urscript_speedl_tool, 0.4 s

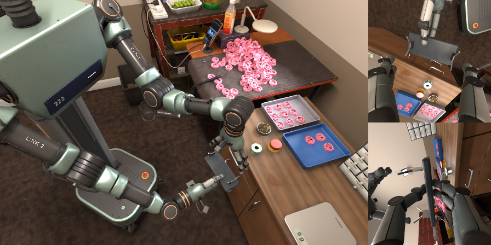R 137 804 351, 85 3 52, -12 98 13, 6, tips 0 -12 145, 12 11 146, -12 12 147. L 155 703 392, 0 100 -6, -66 5 75, 126, tips 0 77 145, 12 -77 146, -12 -77 146. Camera 1605, 0 79 62, 100 1 0

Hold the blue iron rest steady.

speedl(in_tool([0.000, 0.000, 0.000, 0.00, 0.00, 0.00]), a=5) # right
rq_move(255) # right
set_thumb([0.000, 0.000, 0.000]) # right
set_index([0.000, 0.000, 0.000]) # right
set_middle([0.000, 0.000, 0.000]) # right
speedl(in_tool([0.001, -0.002, -0.002, 0.00, 0.00, 0.00]), a=5) # left
rq_move(0) # left
set_thumb([0.000, 0.000, 0.000]) # left
set_index([0.000, 0.000, 0.000]) # left
set_middle([0.000, 0.000, 0.000]) # left
